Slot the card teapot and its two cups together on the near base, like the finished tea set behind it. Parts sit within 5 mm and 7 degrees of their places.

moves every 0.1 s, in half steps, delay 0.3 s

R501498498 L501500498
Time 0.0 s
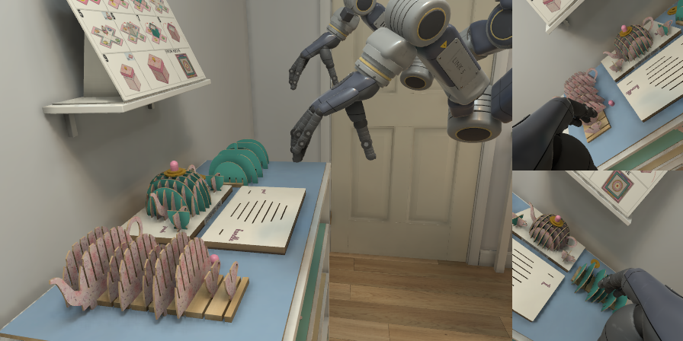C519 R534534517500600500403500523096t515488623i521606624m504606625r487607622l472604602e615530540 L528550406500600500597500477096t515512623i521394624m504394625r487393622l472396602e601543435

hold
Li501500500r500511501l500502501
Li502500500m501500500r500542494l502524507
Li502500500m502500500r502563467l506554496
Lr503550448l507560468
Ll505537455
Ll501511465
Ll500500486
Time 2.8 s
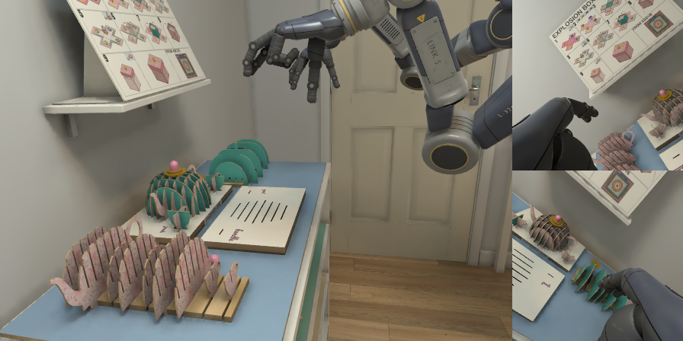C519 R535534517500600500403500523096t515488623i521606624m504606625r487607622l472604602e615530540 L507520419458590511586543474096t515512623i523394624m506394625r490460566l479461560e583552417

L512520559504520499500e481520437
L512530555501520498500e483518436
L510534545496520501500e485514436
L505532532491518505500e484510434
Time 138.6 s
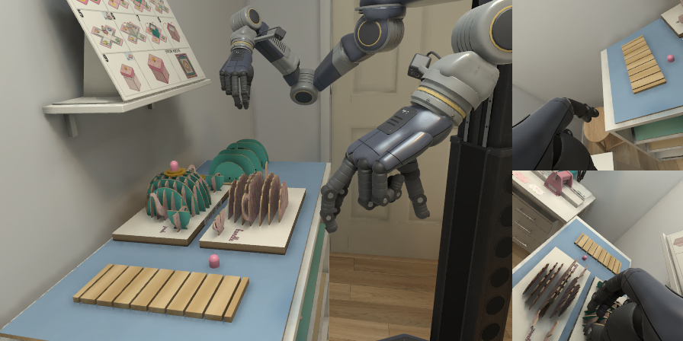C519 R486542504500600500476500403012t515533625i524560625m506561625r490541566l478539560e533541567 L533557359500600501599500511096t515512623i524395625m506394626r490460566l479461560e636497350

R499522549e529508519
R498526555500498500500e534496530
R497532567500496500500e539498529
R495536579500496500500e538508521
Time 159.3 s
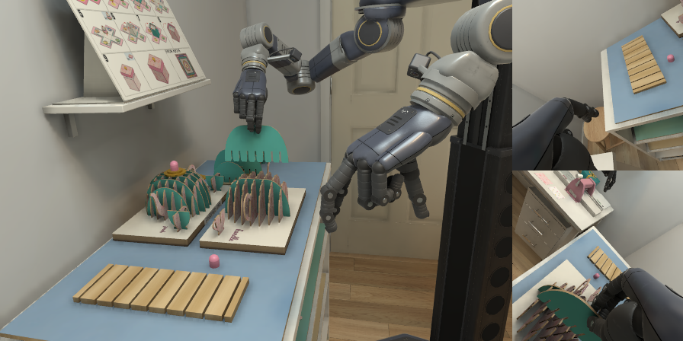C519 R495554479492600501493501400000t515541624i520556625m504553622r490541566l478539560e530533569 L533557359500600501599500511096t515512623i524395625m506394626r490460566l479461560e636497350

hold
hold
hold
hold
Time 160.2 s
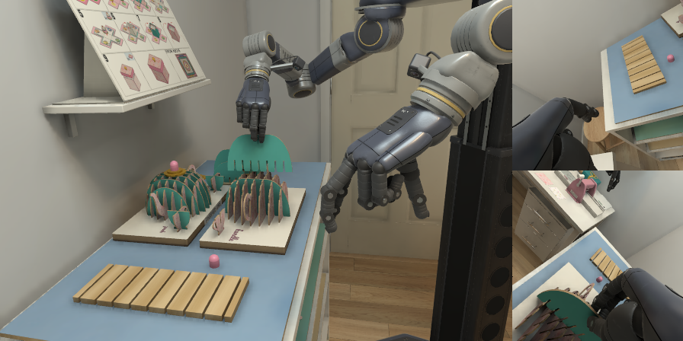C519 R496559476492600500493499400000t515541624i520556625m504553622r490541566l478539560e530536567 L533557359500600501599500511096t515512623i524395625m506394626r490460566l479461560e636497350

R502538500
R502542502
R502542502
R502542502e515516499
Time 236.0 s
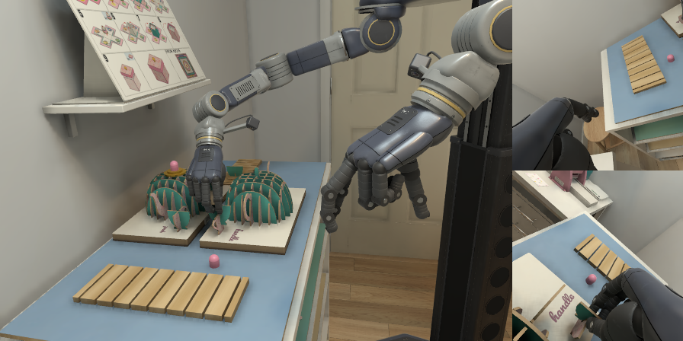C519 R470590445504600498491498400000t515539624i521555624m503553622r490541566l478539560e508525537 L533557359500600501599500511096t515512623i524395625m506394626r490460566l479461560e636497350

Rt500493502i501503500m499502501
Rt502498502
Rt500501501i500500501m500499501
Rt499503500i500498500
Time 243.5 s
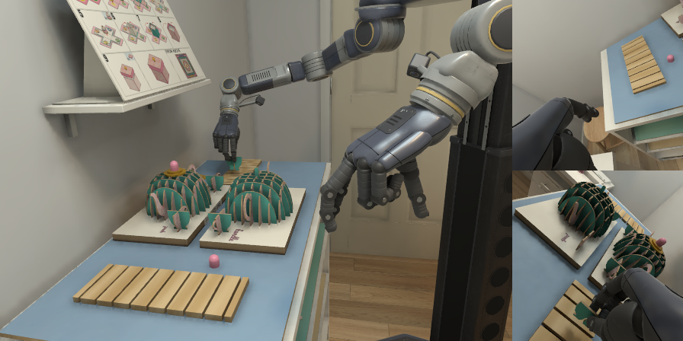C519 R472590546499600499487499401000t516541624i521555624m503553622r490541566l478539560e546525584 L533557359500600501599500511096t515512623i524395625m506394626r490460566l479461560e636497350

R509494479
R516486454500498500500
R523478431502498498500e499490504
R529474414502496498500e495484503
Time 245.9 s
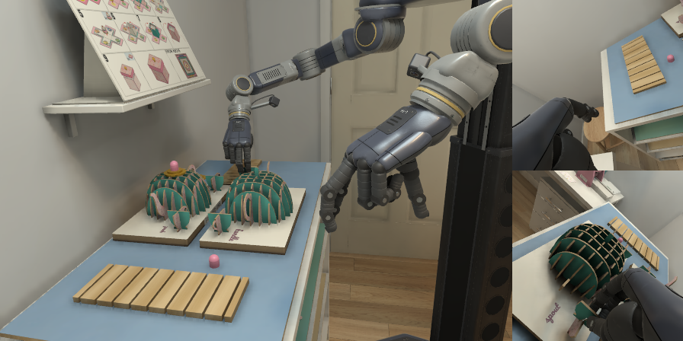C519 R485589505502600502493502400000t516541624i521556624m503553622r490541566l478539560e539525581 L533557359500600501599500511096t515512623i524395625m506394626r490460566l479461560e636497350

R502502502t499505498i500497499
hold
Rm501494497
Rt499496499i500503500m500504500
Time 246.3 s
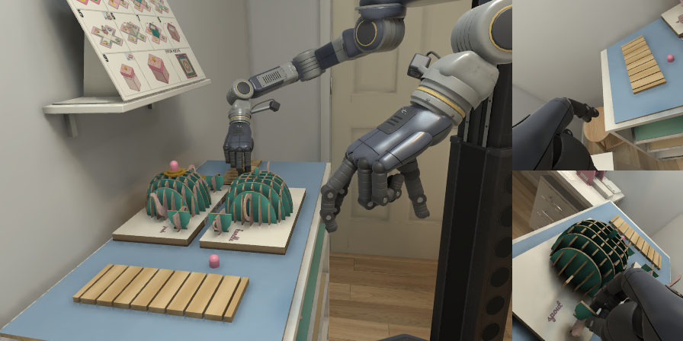C519 R485591505502600501493502400000t515541624i521555624m503553622r490541566l478539560e539525580 L533557359500600501599500511096t515512623i524395625m506394626r490460566l479461560e636497350

Rt499497499i499503500m500503500
Rt500497499m500504501
Rt499496500i499503500m500505502
Rt499498501i500503500m499504502
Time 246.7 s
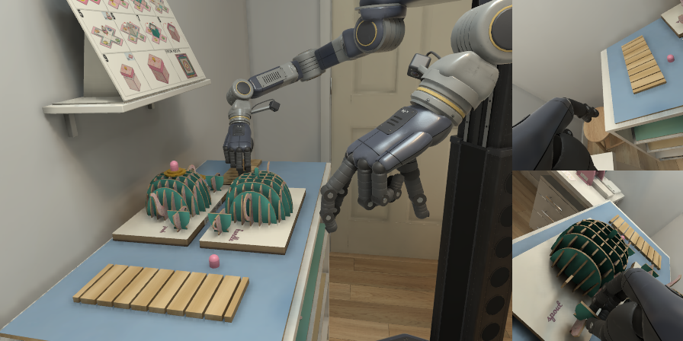C519 R485591505502600501493502400000t515539624i521555624m504552622r490541566l478539560e539525580 L533557359500600501599500511096t515512623i524395625m506394626r490460566l479461560e636497350

Ri501503500m499502501
Ri501503500
Ri502504501
Ri502505501
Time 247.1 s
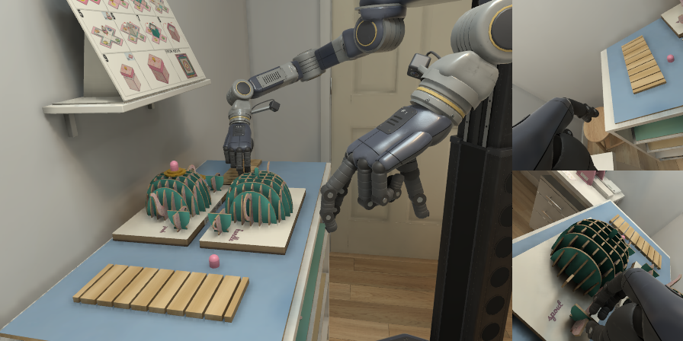C519 R485591505502600502493502400008t514534624i520557623m503558624r490541566l478539560e539525580 L533557359500600501599500511096t515512623i524395625m506394626r490460566l479461560e636497350

Ri502506502
Ri500505502
Ri499503501
Ri499501501
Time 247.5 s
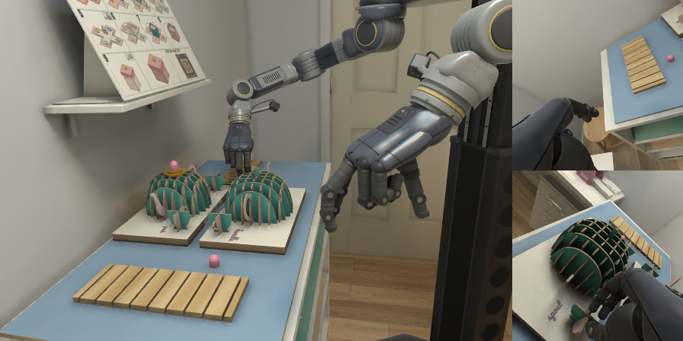C519 R485591505502600502493502400009t514534624i522559623m503558624r490541566l478539560e539525580 L533557359500600501599500511096t515512623i524395625m506394626r490460566l479461560e636497350

Ri499500501
R502498500i499501501
R502482500
R504464501
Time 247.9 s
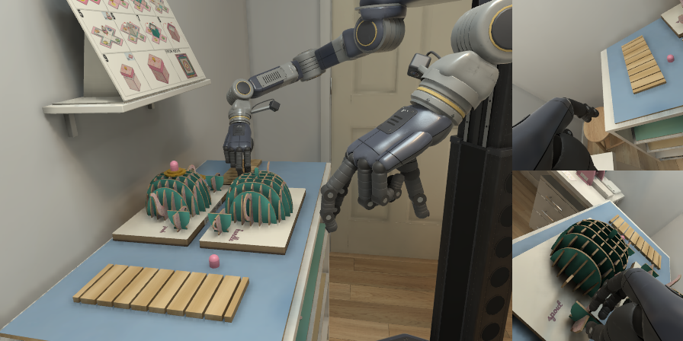C519 R485591505502600501493502400010t514534624i521561624m503558624r490541566l478539560e539525580 L533557359500600501599500511096t515512623i524395625m506394626r490460566l479461560e636497350

R506458501m501500501
R508462500
R508478500
hold
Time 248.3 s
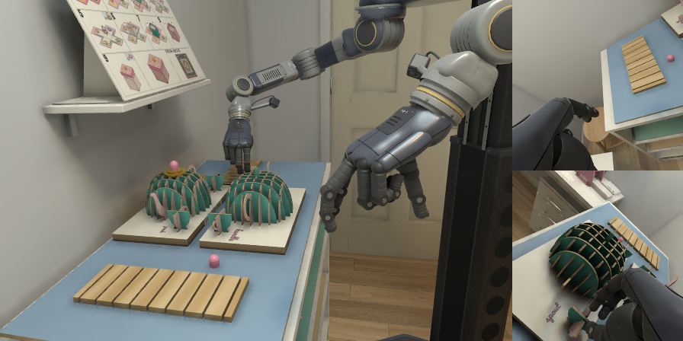C519 R485587505502600502493502400010t514534624i520562624m503558624r490541566l478539560e539523581 L532557359500600501599500511096t515512623i524395625m506394626r490460566l479461560e636497350

hold
hold
hold
hold
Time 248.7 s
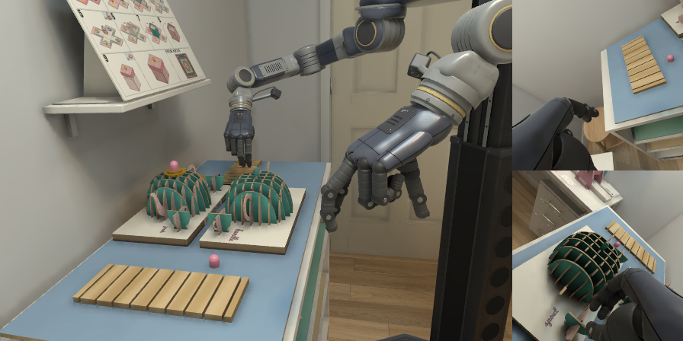C519 R486582505502600502493502400011t514534624i520562624m504558625r490541566l478539560e539521582 L533557359500600501599500511096t515512623i524395625m506394626r490460566l479461560e636497350

R502498500t514506500i501513502m500505503r500500501
Rt538521492i502539499m500529507r499500517l500499504
Rt548537477i504562487m500559501r495527548l497508530
Rt535549462i505560476m501573484r493578545l488544544
Rt505550457i504539477m501562471r493597514l479576523
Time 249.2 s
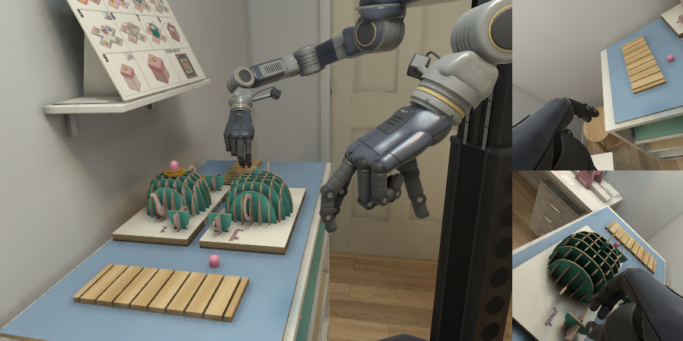C519 R486582504502600502493502400012t517535625i521565625m504560626r490541567l478539560e539521582 L533557359500600501599500511096t515512623i524395625m506394626r490460566l479461560e636497350

Rt492534470i502519484m501535476r497574483l482570497
Rt493515486i500505496m500510492r500523488l494536487
Rt497502499i497494506m500492507r501503497l501512491
Rt498486510i491463524m499452522r501479512l502498502
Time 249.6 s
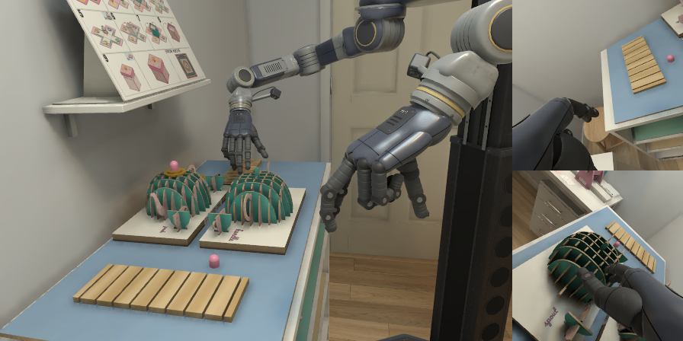C519 R486582504502600502493502400034t567587588i526635606m504638616r483611619l465580605e539521582 L533557359500600501599500511096t515512623i524395625m506394626r490460566l479461560e636497350

Rt489471514i491432527m500410501r504431509l507462513
Rt477459508i494426515m502410463r506408475l515427496
Rt469458496i500444501m503447453r506432450l515431467
Rt477470493i501473496r503474455l504463457
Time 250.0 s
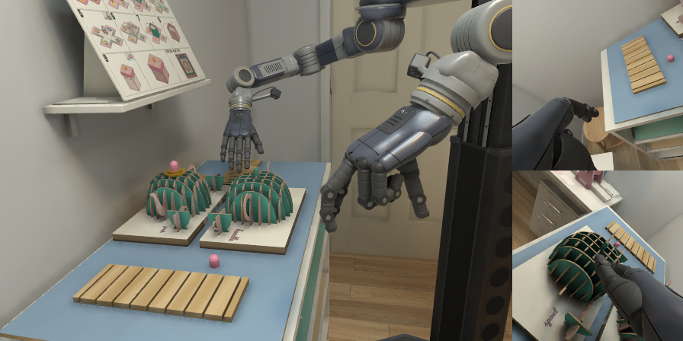C519 R486582504502600502493502400017t557599579i522629611m504633618r483632609l460617591e539521582 L533557359500600501599500511096t515512623i524395625m506394626r490460566l479461560e636497350

Rt487485496l505493474
Rt494495498i500496499m500500494r500500494l504501492
R504502501t498498499i500498499l502500497
R509514498498500502500t498498499i500498499l501500498
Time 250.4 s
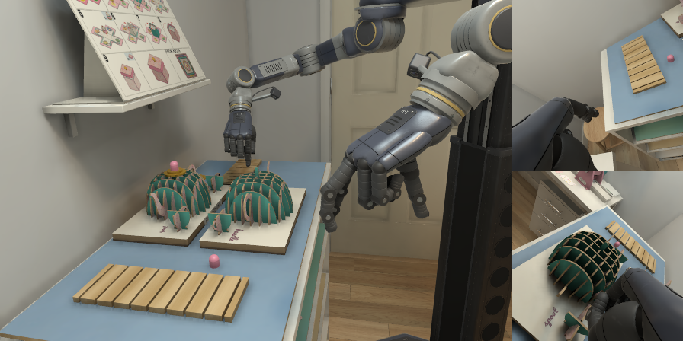C519 R486582504502600502493502400000t529551584i517551626m506544581r490540572l474538569e539521582 L533557359500600501599500511096t515512623i524395625m506394626r490460566l479461560e636497350

R513524497497500505500t498499498e513512505
R511516498i500498500
hold
R502500500i500499500
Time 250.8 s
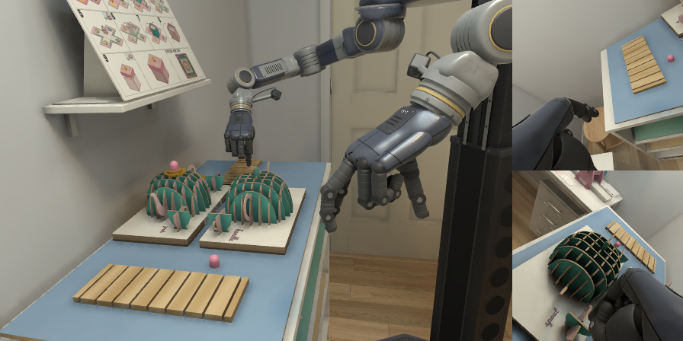C519 R486584504502600501493501400000t523544582i517548624m506544575r490540566l478539560e540522582 L533557359500600501599500511096t515512623i524395625m506394626r490460566l479461560e636497350

Ri500501500
hold
hold
R502510502
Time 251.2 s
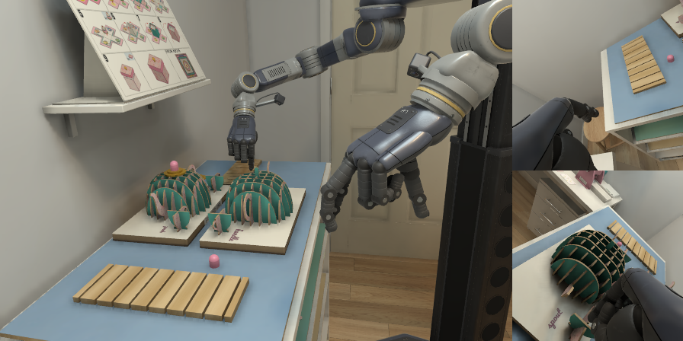C519 R487586504500600500493500400000t521544580i517547624m506544575r490540566l478539560e541523583 L533557359500600501599500511096t515512623i524395625m506394626r490460566l479461560e636497350

R503518503500502500500i500502501
R504514501
R502504500
hold
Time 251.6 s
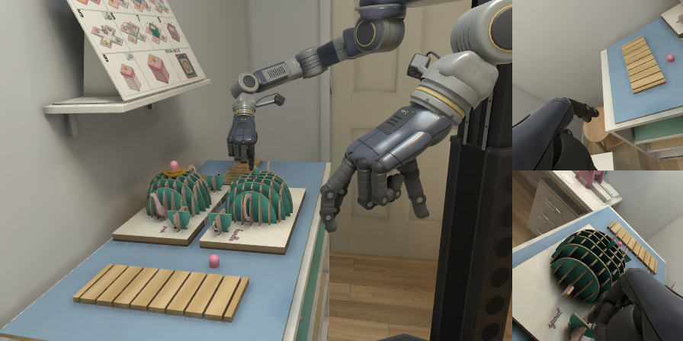C519 R487587504500600500493500400000t521544580i518545624m506544575r490540566l478539560e541523582 L533557359500600501599500511096t515512623i524395625m506394626r490460566l479461560e636497350

hold
R502504500
R502510500
R502514500
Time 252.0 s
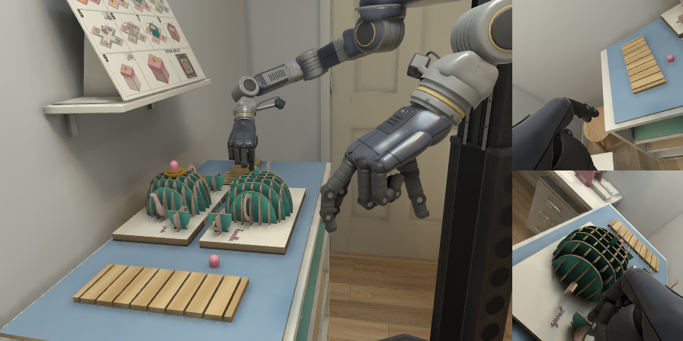C519 R487589504500600500492500400000t521544580i518547624m506544575r490540566l478539560e542524582 L533557359500600501599500511096t515512623i524395625m506394626r490460566l479461560e636497350

R502512500
R502506502
R502502502i499501500
hold
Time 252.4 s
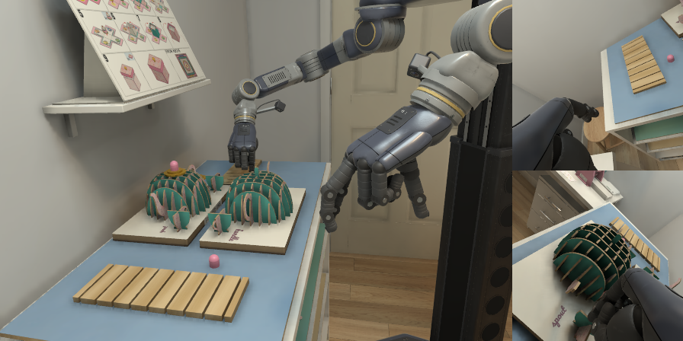C519 R487591504500600500492500400000t521544580i518547624m506544575r490540566l478539560e542526582 L533557359500600501599500511096t515512623i524395625m506394626r490460566l479461560e636497350

Ri499502501
hold
R502498502
R502480502i499503501
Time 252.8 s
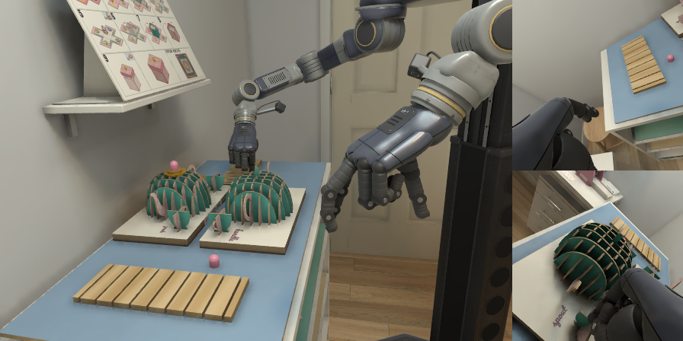C519 R488592504500600500492500400000t521544580i518545624m506544575r490540566l478539560e542526582 L533557359500600501599500511096t515512623i524395625m506394626r490460566l479461560e636497350

R500462502e495476505
R502452500e494470507
R504456499i500499500
R502474500
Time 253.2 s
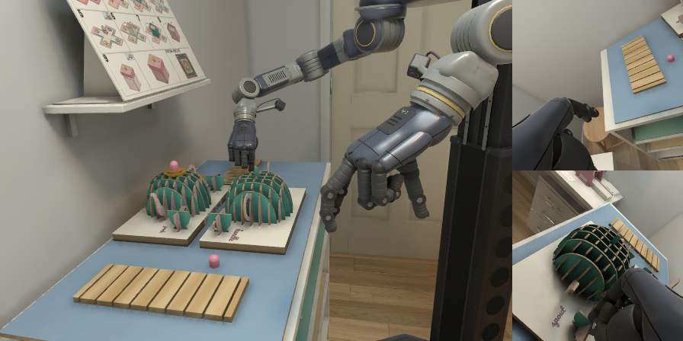C519 R487589504500600500492500400000t521544580i517549625m506544575r490540566l478539560e542525582 L533557359500600501599500511096t515512623i524395625m506394626r490460566l479461560e636497350

R502490500
hold
hold
hold
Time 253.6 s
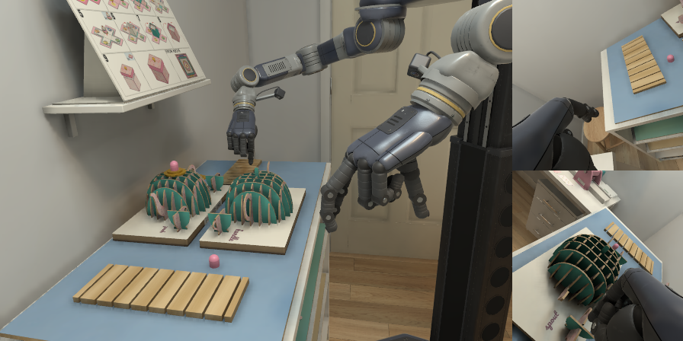C519 R487581504500600500492500400000t521544580i517547624m506544575r490540566l478539560e541521583 L533557359500600501599500511096t515512623i524395625m506394626r490460566l479461560e636497350

hold
R502500502
hold
hold
R502500500
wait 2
Rt500500502i500504501
Rt499499515i498518504
Rt497483537i497539504
Rt495455541i498551500
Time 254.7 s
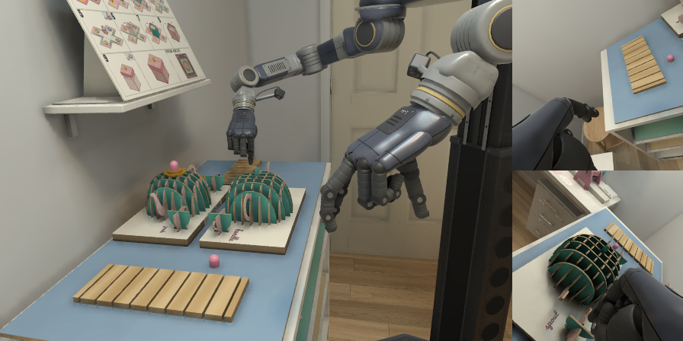C519 R487582504500600500492500400000t521544580i517547624m506544575r490540566l478539560e541521583 L533557359500600501599500511096t515512623i524395625m506394626r490460566l479461560e636497350

Rt495449526i499542496l501500500
Rt497463506
Rt499482497
hold
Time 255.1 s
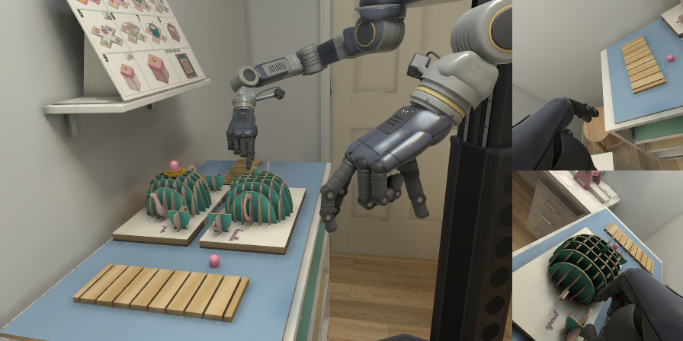C519 R487582504500600500492500400036t517516624i515591628m506544575r490540566l478539560e541521583 L533557359500600501599500511096t515512623i524395625m506394626r490460566l479461560e636497350

hold
hold
hold
hold
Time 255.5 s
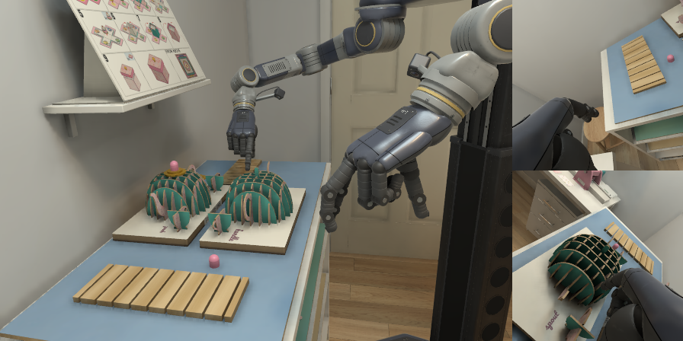C519 R487582504500600500492500400071t515488623i515606623m506544575r490540566l479539560e541521583 L533557359500600501599500511096t515512623i524395625m506394626r490460566l479461560e636497350

R488506516500510500500t500512502i500487502
R472512533500522500500t500516500i500481497
R462516543500528500500t500516497i500484495
R456520550500534500500t500511491i501487484e509502504
R446524560500542500500t500512484i501489486e509502504
R435528570500548500500t501511486i501497492e508508502
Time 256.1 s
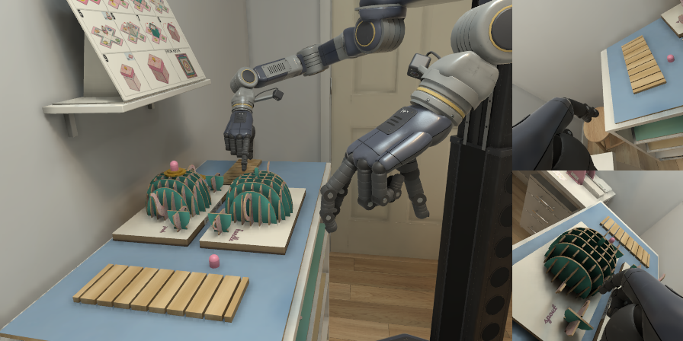C519 R484583507500600500484500401055t515498624i515593625m506544575r490540566l479539560e543521584 L533557359500600501599500511096t515512623i524395625m506394626r490460566l479461560e636497350

R430530575500552500500t500505492i501497497e504510499
R430532577502554502500t499500500i500500499e498504498
R430532577502554502500t500502500i501495498m500500498r500500498l500500499e489504494
R430530575502552500500t500501499i500499499m500500499r500500499l501500500e484502490
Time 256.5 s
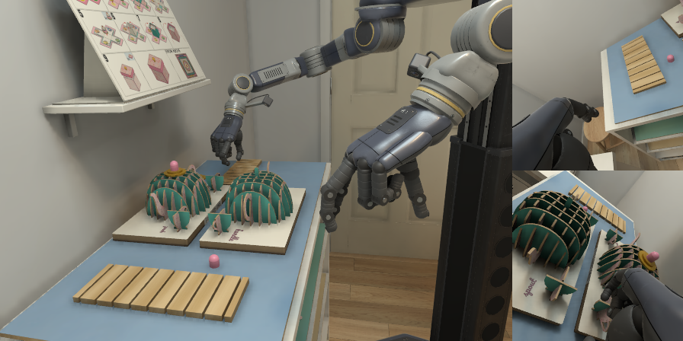C519 R472588520501600500455500411031t516515609i516577608m506544575r490540566l479539560e545523585 L533557359500600501599500511096t515512623i524395625m506394626r490460566l479461560e636497350

R433530573502550500500t500504498i500498499m500500499l500500499e476502487
R436528568502548502500t500501499i499501501m500500501r500500501l500500501e473502484
R447522556502540502500i500501501e475500484
R458516544502532502500
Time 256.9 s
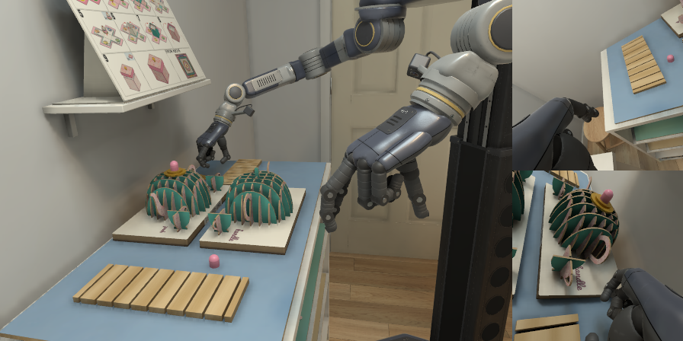C519 R456596537501600500423501436027t516517608i517575607m506544573r490540565l479539559e543524583 L533557359500600501599500511096t515512623i524395625m506394626r490460566l479461560e636497350

R467512536500526502500
R475510529500522500500
R484506517
R495502505502504500500
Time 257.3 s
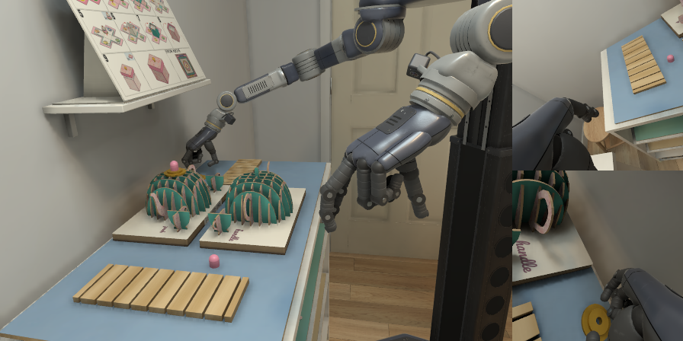C519 R444601550501600500407501462026t516518607i516576608m506544574r490540566l478539560e538524580 L532557359500600501599500511096t515512623i524395625m506394626r490460566l479461560e636497350

hold
hold
hold
hold
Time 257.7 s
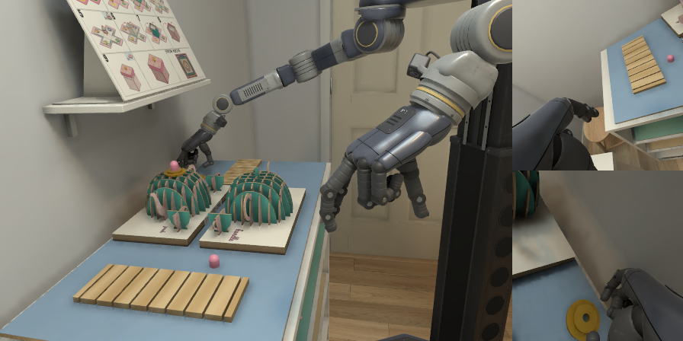C519 R440603554501600500404501472027t516518607i516576608m506544574r490540566l478539560e535525578 L533557359500600501599500511096t515512623i524395625m506394626r490460566l479461560e636497350

R503512497500498502500
R501524494
R501526496
R502520500
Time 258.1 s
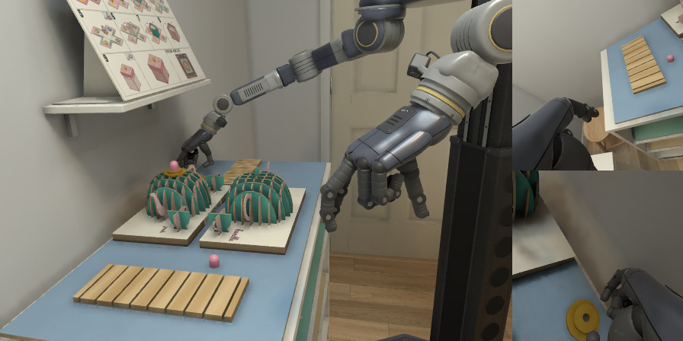C519 R440603554501600501404501472027t516518607i516576608m506544574r490540566l478539560e536525578 L533557359500600501599500511096t515512623i524395625m506394626r490460566l479461560e636497350

R502518500
R502516498
hold
R502502500
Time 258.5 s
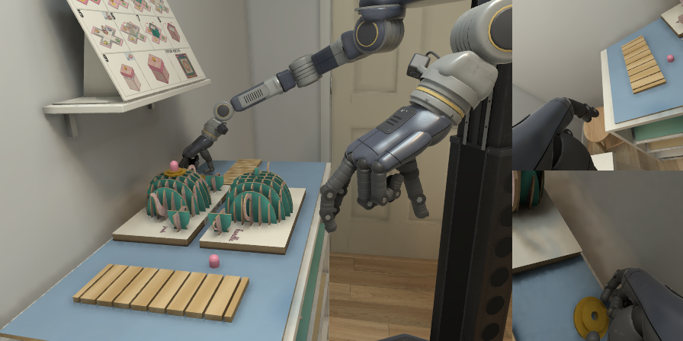C519 R440609553500600500404500472027t516518607i516576608m506544574r490540566l478539560e535529576 L532557359500600501599500511096t515512623i524395625m506394626r490460566l479461560e636497350

hold
hold
hold
Rt501504500i500496501
Rt501505500
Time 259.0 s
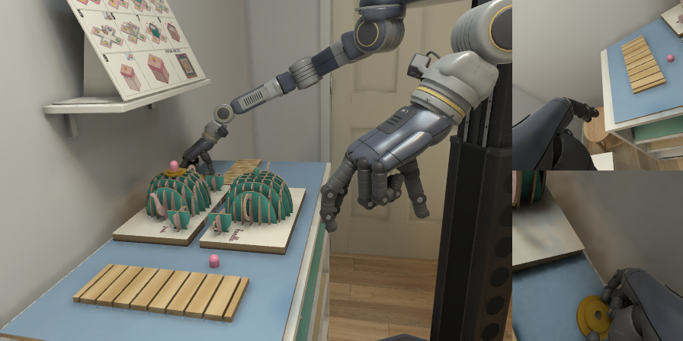C519 R440610553500600500404500472026t516518607i517576607m506544574r490540566l478539560e535530575 L533557359500600501599500511096t515512623i524395625m506394626r490460566l479461560e636497350

Ri501495501
Ri500495500
Rt500497500i501495500
Rt500499499i500499499l501500499
Rt500502499i501497499m500500498r500500498l501500498
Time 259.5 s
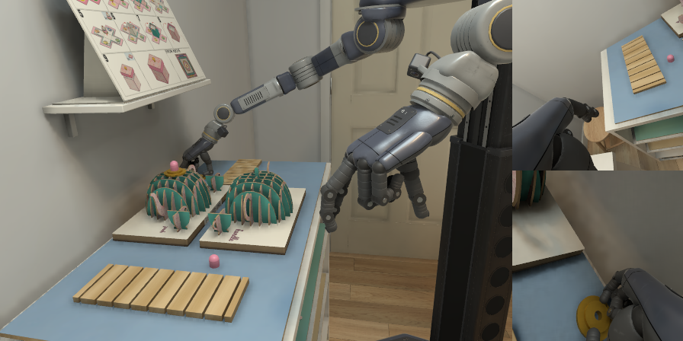C519 R440610553500600500404500472021t517522607i517572608m506544574r490540566l478539560e535530575 L533557359500600501599500511096t515512623i524395625m506394626r490460566l479461560e636497350

Rt500504499i500498499m500500497r500500497l501500497
Rt500505499i500496499m500500497r500500497
Rm500500497r500500497l500500497
Rt500505499i501494499m500500497r500500497
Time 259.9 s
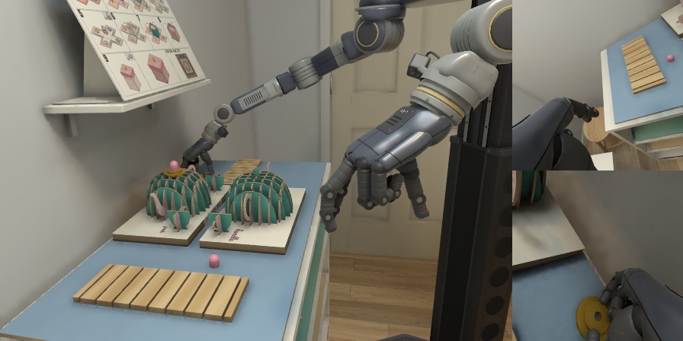C519 R440611553500600500404500472021t517521606i517570607m506544573r490540565l479539559e535531575 L533557359500600501599500511096t515512623i524395625m506394626r490460566l479461560e636497350

Rt500506498i501493498m500500497r500500497l500500498
R502498500m500500497r500500497l501501498
R502494500e496490501
R502486500m500500497r500501498l500501498
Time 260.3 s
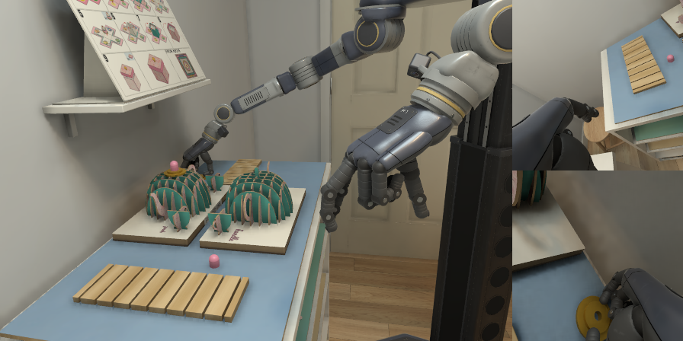C519 R440610553500600500404500471020t517522607i517570608m506544569r490540561l479539555e535530575 L533557359500600501599500511096t515512623i524395625m506394626r490460566l479461560e636497350

R500470500
R502460500t500506499i501493498m500500497r500501498l500501498
R502458500
R502466500
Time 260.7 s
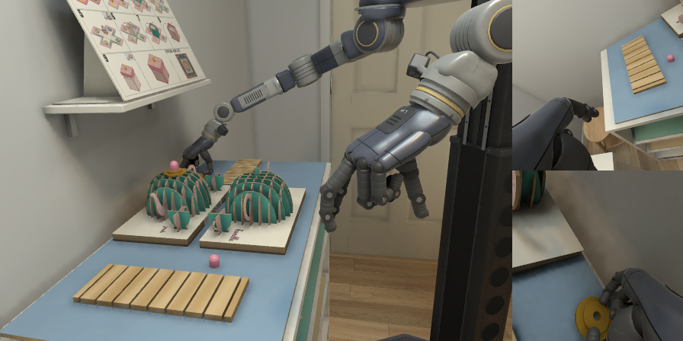C519 R440609553500600500404500471019t517522606i517570608m506544566r490541558l479540553e535529576 L532557359500600501599500511096t515512623i524395625m506394626r490460566l479461560e636497350

R502480500t500506498m500501499r499501499l500501499
hold
hold
R512492484
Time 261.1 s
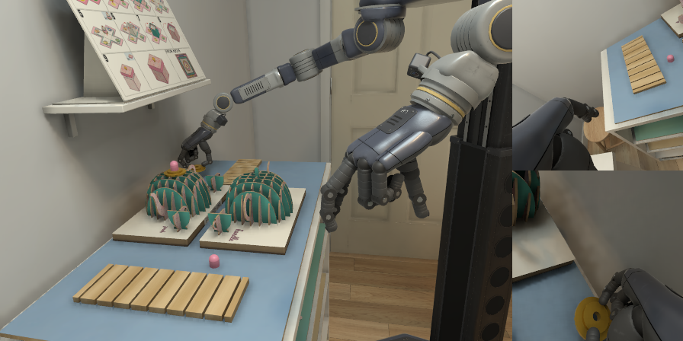C519 R440601553500600501404500472019t517522607i517569608m506544563r490541557l479541551e536524579 L533557359500600501599500511096t515512623i524395625m506394626r490460566l479461560e636497350

R521486468e506474511
R530482457e505466513
R533480454498500500500e506468511
R536480447e506472510
